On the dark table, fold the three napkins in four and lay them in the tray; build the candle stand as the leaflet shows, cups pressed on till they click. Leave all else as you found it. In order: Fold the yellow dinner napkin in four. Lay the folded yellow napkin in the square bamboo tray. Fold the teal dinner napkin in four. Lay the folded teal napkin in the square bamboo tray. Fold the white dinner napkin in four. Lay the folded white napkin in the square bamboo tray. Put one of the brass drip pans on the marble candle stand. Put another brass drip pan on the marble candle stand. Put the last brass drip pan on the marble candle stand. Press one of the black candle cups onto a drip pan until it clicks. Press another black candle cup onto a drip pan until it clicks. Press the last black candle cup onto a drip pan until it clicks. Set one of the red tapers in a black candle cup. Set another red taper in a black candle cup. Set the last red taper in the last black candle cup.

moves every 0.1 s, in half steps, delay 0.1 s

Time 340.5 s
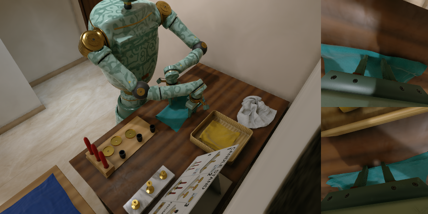C546 R543724449497600504434501425038e472667439 L514722472506600495565500576037e557664531

R496506504 L499506501
R491504505 L500506500
R490504507
R491504508 L500500500
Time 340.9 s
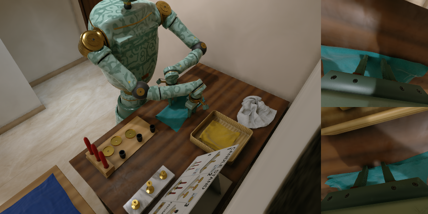C546 R542724449497600504435501424037e472667439 L514723472506600495565500576037e557664531

R493504507 L500500500
hold
hold
R497504500503500500500
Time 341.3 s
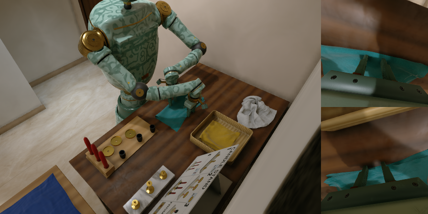C546 R541724450497600504435501424038e471668439 L514724472506600495565500576037e557665531

hold
hold
R499498501497500497500
R497492500496500496500
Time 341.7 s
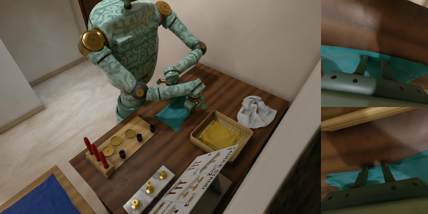C546 R541724450496600505435501424037e471668439 L514724472506600495565500576037e557665531

R493490504
R491492508
R494496508
hold
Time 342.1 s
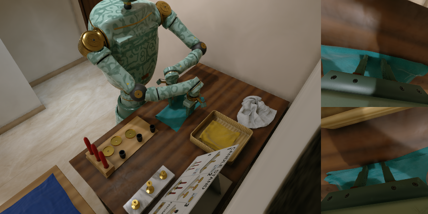C546 R540723451498600503435501424038e469670438 L514724472506600495565500576037e557665531

hold
hold
R500504500 L499502501
R499508501 L499506501
R499510501 L500508500
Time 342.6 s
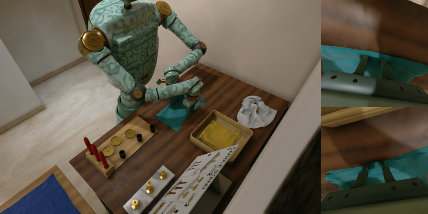C546 R540723452498600503435501424038e469670439 L514724472506600495565500576037e557665531

R500510500 L500508500
R497510500
L500506500
R500508500500500500495 L500506500501500501496
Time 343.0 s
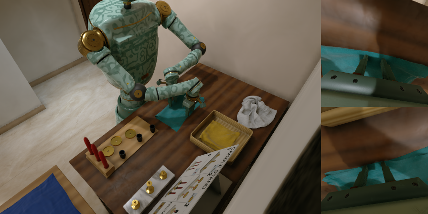C546 R539724452499600502435501424038e469670439 L514725472506600494565501576037e556665532

hold
hold
hold
R497508500501500499496 L500506503501500499496
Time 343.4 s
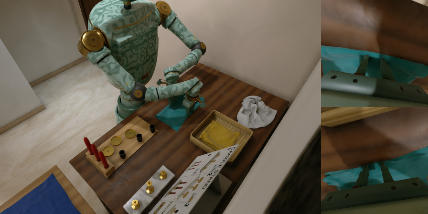C546 R540724452498600502435500424033e469670439 L514725472505600494565501576033e556665532

hold
hold
L501506501500500500500
R499508501501500501495 L501506501500500500495
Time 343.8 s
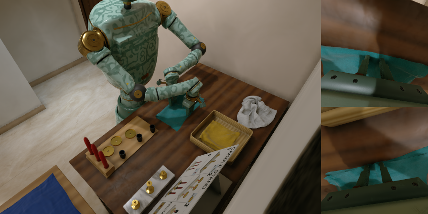C546 R539724452499600502435501424029e468670439 L514725472505600494565501576029e556665531

hold
hold
hold
R499508501503500500496 L500506503501500499495
hold
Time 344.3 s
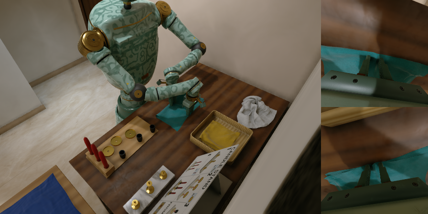C546 R539724452498600501435500424024e469670439 L514725472505600494565501576025e556665532

hold
hold
R499508501501502499495 L500506503500500500496
hold
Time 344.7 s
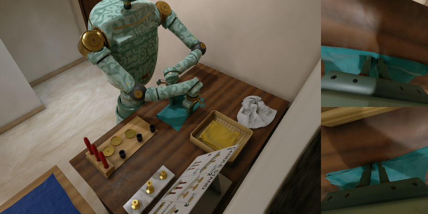C546 R539724452499600502435501424016e469670439 L513725472506600494565501576017e556665531

hold
R499508501501500501500
R499508501501500501496 L501506501503500500495
hold
hold
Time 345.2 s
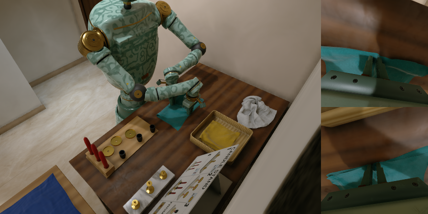C546 R539724452499600502435501424012e468670439 L513725472506600494565501576012e556665531

hold
R499508501500500500496 L501506501500500500496
hold
hold
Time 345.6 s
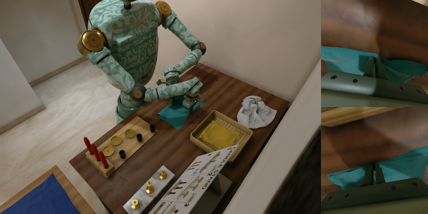C546 R539724452499600502435500424008e468670439 L514725472505600494565501576007e556665531

L500506503
R500508500503500500495 L500506503501500499495
hold
hold
hold
